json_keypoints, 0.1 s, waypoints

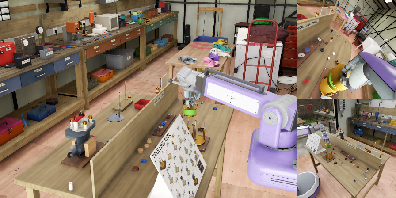R 496 -337 242, 1 0 -100, -22 -97 0, 13, tips 15 33 122, 24 60 122, 7 61 123, -8 29 64, -17 31 56. Base. Camera 134 1279 907, 33 -87 -36, -94 -35 0
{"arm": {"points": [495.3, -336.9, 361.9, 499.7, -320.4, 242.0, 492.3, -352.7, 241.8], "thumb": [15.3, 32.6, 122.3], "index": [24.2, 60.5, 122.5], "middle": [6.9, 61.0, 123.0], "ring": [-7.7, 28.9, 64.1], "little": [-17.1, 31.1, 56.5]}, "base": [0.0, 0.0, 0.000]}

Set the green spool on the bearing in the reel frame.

{"arm": {"points": [473.1, -348.8, 350.7, 477.5, -340.4, 230.6, 468.5, -358.3, 230.7], "thumb": [16.6, 45.5, 118.2], "index": [22.4, 54.9, 121.0], "middle": [6.2, 54.9, 120.5], "ring": [-8.0, 28.3, 63.1], "little": [-16.3, 30.2, 58.0]}, "base": [0.0, -0.1, 0.000]}
